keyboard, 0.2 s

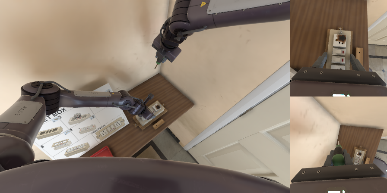R 76 406 488, -11 89 44, 77 36 -53, 29. L 29 725 356, 38 88 29, 61 0 -79, 75. Base. Head 4 57. Camera 774, 0 84 55, 100 0 0

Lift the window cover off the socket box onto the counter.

R> x29 L> x3
